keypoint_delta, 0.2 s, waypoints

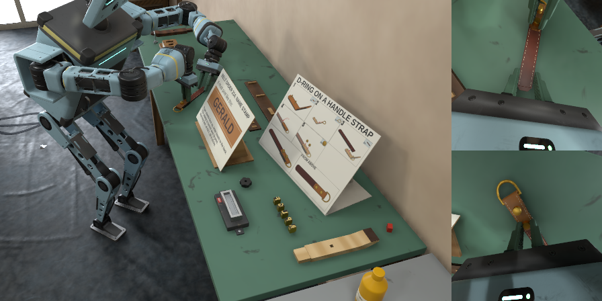R -173 940 1541, 0 100 0, -67 0 75, 15. L -109 950 1646, -33 77 -55, -86 0 51, 29. Base. Camera 967, 0 63 78, 100 0 0

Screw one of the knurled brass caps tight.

R498500502475500506524500494 L500499500524500485474500515 B500500500
